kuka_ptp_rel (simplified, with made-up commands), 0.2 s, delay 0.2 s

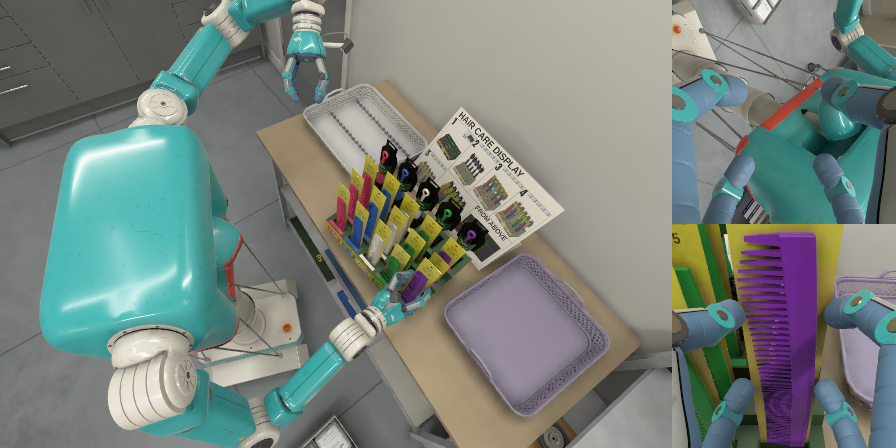R joints 12 20 -16 115 19 -36 141, 547 -172 197, 90 42 -15, 20 -69 -70, 62, tips 0 -37 122, 38 0 123, 0 38 123, -36 0 123. L joints 69 76 -30 103 -41 92 -2, 366 234 460, -17 -69 -71, 56 -66 50, 60, tips 0 37 123, 36 0 123, 0 -37 123, -36 0 123. Torso joints 509. Base. Camera 276 -353 981, 14 44 -89, 97 -23 4

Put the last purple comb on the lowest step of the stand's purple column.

R: PTP_REL {A1 -0.24, A2 0.04, A3 -0.13, A4 -0.66, A5 0.17, A6 0.90, A7 -0.31}
R: GRIP(46.0)
L: GRIP(59.6)
